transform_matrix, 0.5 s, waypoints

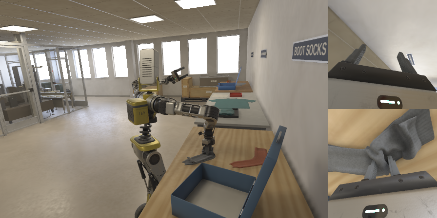R 367 -270 816, 0 0 -100, 94 35 0, 31. L 512 222 1402, 75 -52 40, 61 35 -71, 90. Base. Camera -532 -1323 1513, 44 86 -24, 88 -47 -6
right matrix: -0.346 0.938 0.004 0.367 0.938 0.346 -0.003 -0.270 -0.004 0.003 -1.000 0.816; gripper: 0.031
left matrix: -0.230 0.614 0.755 0.512 -0.779 0.349 -0.521 0.222 -0.583 -0.708 0.398 1.402; gripper: 0.090
base: 0.000 0.000 0.000

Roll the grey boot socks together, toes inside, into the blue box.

right matrix: -0.354 0.935 -0.001 0.367 0.935 0.354 0.002 -0.270 0.003 0.000 -1.000 0.813; gripper: 0.007
left matrix: -0.155 0.645 0.748 0.511 -0.753 0.413 -0.512 0.223 -0.640 -0.642 0.422 1.407
